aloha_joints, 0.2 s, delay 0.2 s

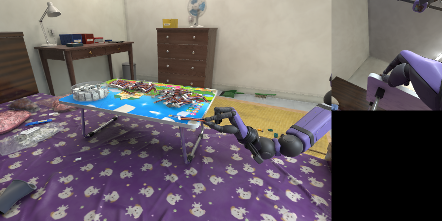R joints 4 -16 84 37 56 16, 396 -143 220, 88 -47 -1, 0 -1 100, 0, tips 15 43 122, 18 52 120, 6 37 85, -8 30 75, -18 31 67. Torso joints 43. Base. Camera 760 292 494, -40 -82 -40, -90 44 -1
[0.063, -0.272, 1.460, 0.638, 0.973, 0.288, 0.00, 0.015, 0.043, 0.122, 0.018, 0.052, 0.120, 0.006, 0.037, 0.085, -0.008, 0.030, 0.075, -0.018, 0.031, 0.067, 0.043, 0.000, 0.000, 0.000]

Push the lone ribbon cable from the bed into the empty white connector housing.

[0.073, -0.285, 1.500, 0.601, 0.953, 0.255, 0.00, 0.024, 0.089, 0.087, 0.027, 0.013, 0.092, 0.007, 0.035, 0.080, -0.008, 0.029, 0.069, -0.016, 0.030, 0.061, 0.043, 0.000, 0.000, 0.000]
